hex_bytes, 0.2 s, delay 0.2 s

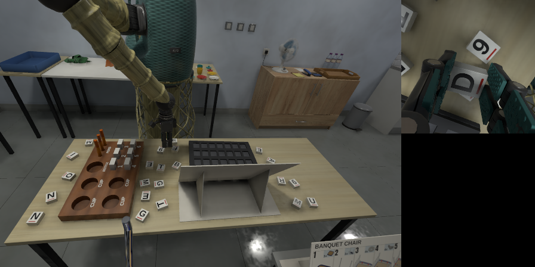R -123 623 757, 0 100 0, -24 0 97, 41. Base. Camera 705, 5 59 80, 100 -9 0

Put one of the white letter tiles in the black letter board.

5887057FC7FC800849B86800800800
